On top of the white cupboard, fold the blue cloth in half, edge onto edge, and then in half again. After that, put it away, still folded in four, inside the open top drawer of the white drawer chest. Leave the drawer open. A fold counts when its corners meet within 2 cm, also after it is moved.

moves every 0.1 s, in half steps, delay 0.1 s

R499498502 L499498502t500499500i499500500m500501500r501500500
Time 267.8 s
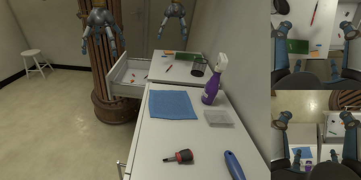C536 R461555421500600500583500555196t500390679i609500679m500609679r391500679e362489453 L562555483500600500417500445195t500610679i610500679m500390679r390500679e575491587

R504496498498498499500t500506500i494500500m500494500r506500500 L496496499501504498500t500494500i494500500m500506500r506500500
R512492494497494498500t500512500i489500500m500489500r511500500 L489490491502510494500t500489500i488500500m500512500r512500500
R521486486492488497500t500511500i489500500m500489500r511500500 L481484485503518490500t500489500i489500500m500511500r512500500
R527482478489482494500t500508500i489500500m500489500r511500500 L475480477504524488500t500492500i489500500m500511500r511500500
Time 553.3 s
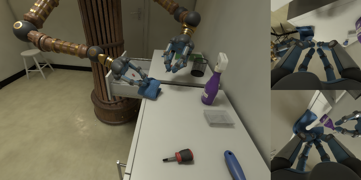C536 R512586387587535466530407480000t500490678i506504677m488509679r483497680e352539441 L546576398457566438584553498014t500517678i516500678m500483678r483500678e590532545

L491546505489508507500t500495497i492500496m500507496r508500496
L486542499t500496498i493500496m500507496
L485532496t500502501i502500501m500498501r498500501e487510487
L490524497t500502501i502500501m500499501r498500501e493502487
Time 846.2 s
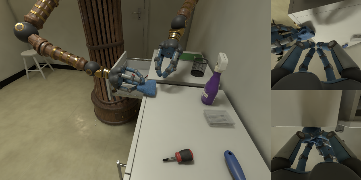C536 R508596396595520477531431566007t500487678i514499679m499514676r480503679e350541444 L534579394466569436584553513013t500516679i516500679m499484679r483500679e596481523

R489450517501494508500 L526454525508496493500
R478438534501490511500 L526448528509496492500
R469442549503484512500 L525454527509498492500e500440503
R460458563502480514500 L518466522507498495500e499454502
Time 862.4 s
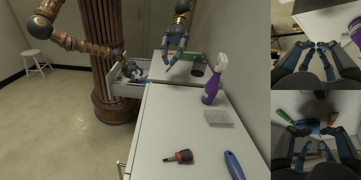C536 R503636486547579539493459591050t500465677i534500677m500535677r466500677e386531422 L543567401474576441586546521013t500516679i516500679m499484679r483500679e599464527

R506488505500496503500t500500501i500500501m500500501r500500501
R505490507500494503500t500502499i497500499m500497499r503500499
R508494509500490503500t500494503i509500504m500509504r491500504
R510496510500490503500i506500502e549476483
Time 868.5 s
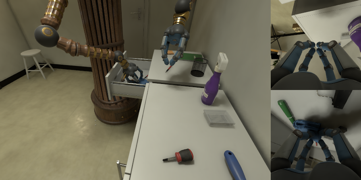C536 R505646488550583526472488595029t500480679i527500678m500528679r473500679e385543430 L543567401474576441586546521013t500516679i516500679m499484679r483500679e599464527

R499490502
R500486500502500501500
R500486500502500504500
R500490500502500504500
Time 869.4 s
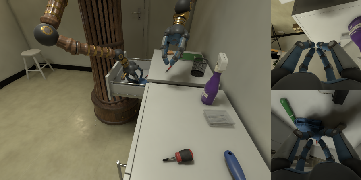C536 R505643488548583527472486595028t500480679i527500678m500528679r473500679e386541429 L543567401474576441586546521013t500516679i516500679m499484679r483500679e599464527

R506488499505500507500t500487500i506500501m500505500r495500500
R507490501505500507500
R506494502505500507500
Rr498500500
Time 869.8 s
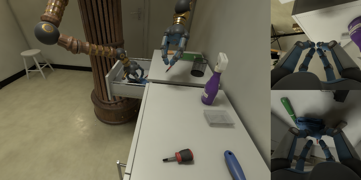C536 R506641488545584529473482595043t500469679i531500679m500531679r469500679e390538426 L543567401474576441586546521013t500516679i516500679m499484679r483500679e599464527

hold
hold
R500506500
R501512498
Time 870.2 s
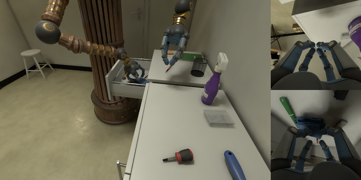C536 R507641488544585530473480594046t500467679i533500679m500533679r468500679e391537425 L543567401474576441586546521013t500516679i516500679m499484679r483500679e599464527

R503514500
R502514501
R499512502
R499508502
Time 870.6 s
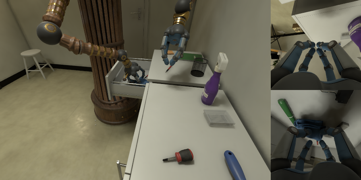C536 R507644488544585530473480594046t500467679i533500679m500533679r467500679e392538426 L543567401474576441586546521013t500516679i516500679m499484679r483500679e599464527

R499504502
hold
Ri501500500
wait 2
R498500503t500495500i506500500m500504500r496500500
R498500506498500499500i507500500
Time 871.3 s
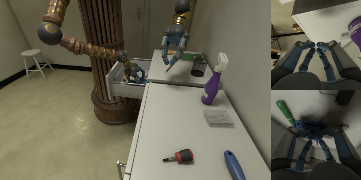C536 R507646488544585530473480594046t500467679i532500678m500533679r467500679e392539426 L543567401474576441586546521013t500516679i516500679m499484679r483500679e599464527

R498502506497500498500t500495500i507500500
R498502506497500495500i506500501
R498502503r499500500
R498502503497500498500m500498500r501500500
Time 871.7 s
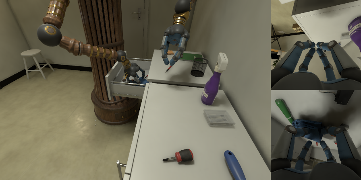C536 R507646489546584529473483595055t500462678i537500678m500536679r464500679e390541428 L543567401474576441586546521013t500516679i516500679m499484679r483500679e599464527

R499504502498500499500t500503499i497500499m500494498r506500498
R499502502t500507498i491500497m500489496r511500496
Rt500509497i489500496m500487495r513500495
R499500502t500506498i493500498m500492497r508500497
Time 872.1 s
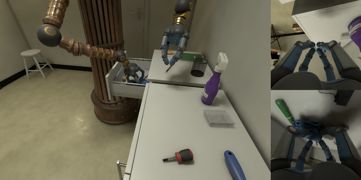C536 R507646489547584528473484595042t500467677i532500676m500528676r471500676e389542429 L543567401474576441586546521013t500516679i516500679m499484679r483500679e599464527

Rt500502500i499500500m500499500r502500500
Rt500499501i502500502m500503502r497500502
Ri512500504m500504502
Rt500499501i514500504
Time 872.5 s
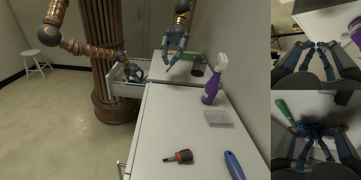C536 R507646489547584528473484595036t500470676i529500676m500525676r475500676e389542429 L543567401474576441586546521013t500516679i516500679m499484679r483500679e599464527

hold
hold
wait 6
R499498502e508494493
R499496502e508492493
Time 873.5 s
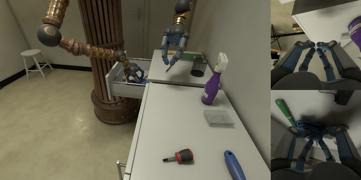C536 R507646489547584528473483595038t500469677i536500677m500527676r473500676e389542429 L543567401474576441586546521013t500516679i516500679m499484679r483500679e599464527

R499492502e504494495
R499488502e502492494
R500484500
R500482500
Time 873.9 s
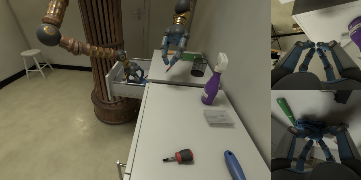C536 R507644489547584528473484595039t500469677i541500679m500527676r473500676e389541428 L543567401474576441586546521013t500516679i516500679m499484679r483500679e599464527

R499482502
R499486502
hold
hold
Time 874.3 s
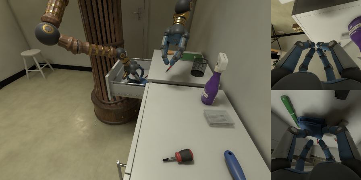C536 R507641489547584528473484595039t500469677i542500679m500527676r473500676e388539427 L543567401474576441586546521013t500516679i516500679m499484679r483500679e599464527

R495496506498500506500t500495502i494500500m500509503r491500503
R493490509494502513500t500489502i499500500m500514503r485500503
R493488512492502517500t500485501i506500500m500518502r481500502
R493490512494502518500t500484500i514500500m500518501r481500501
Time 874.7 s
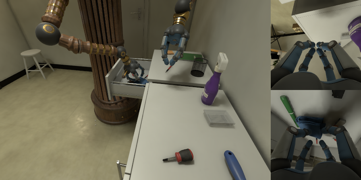C536 R506640490543587526474484595051t500464679i539500679m500534679r466500678e390539427 L543567401474576441586546521013t500516679i516500679m499484679r483500679e599464527

R492492514495500516500t500483500i517500500m500518500r482500500
R491492511493500515500t500487500i514500500m500514500r486500500
R490492513493502515500t500493500
R490492513495502516500
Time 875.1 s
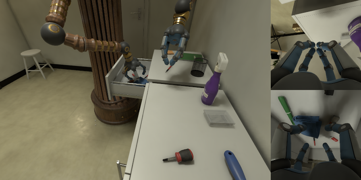C536 R504638492532592522477485596094t500443679i556500679m500556679r444500679e397539426 L543567401474576441586546521013t500516679i516500679m499484679r483500679e599464527

R493494512494502518500
R493496512494500518500
R491498511495500516500
R491500511493502515500
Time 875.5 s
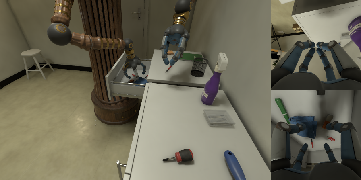C536 R502637494519597517480487597099t500441679i560500679m500559679r440500679e405539426 L543567401474576441586546521013t500516679i516500679m499484679r483500679e599464527

R490500513493502515500
R491498511493502515500
R493500509493502515500
R491500511495500516500
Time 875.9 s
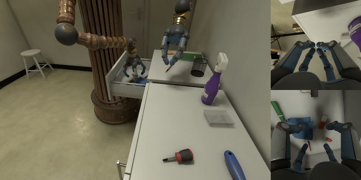C536 R499637496508599513483489598099t500441679i560500679m500559679r440500679e413540427 L543567401474576441586546521013t500516679i516500679m499484679r483500679e599464527

R494498508497500510500
hold
hold
R500500500
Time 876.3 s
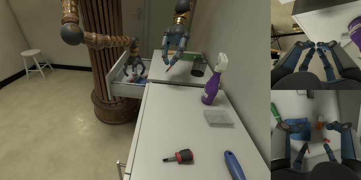C536 R498638497501599510484490598099t500441679i560500679m500559679r440500679e419540428 L543567401474576441586546521013t500516679i516500679m499484679r483500679e599464527

Rt500482500i515500500m500515500r484500500
Rt500472499i516500500m500516500r482500501
Rt500475499i516500499m500516499r481500500
Rt500484500m500510500r481500499
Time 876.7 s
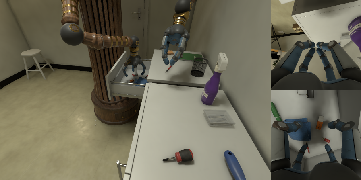C536 R498638497501599510484490598127t500424679i571500680m500570680r428500680e419540428 L543567401474576441586546521013t500516679i516500679m499484679r483500679e599464527

Rt500490501i505500500m500506500r484500499
Rt500493500r488500499
hold
Rr497500500
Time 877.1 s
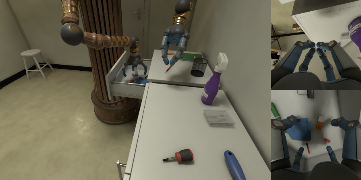C536 R498638497501599510484490598155t500405679i579500679m500580679r408500679e419540428 L543567401474576441586546521013t500516679i516500679m499484679r483500679e599464527

hold
Rt500501500
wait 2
R496510502
R494520501
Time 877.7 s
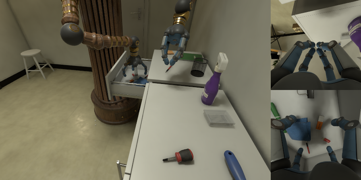C536 R498638497501599510484490598155t500405679i580500679m500580679r405500679e419540428 L543567401474576441586546521013t500516679i516500679m499484679r483500679e599464527

R494524501
R496524502e505504504
R497524500
R498524499
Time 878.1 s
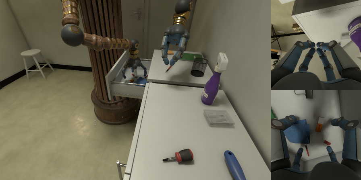C536 R497643498501599510484490598155t500405679i580500679m500580679r405500679e419542429 L543567401474576441586546521013t500516679i516500679m499484679r483500679e599464527

R499522502
R499516502
R497508500
hold
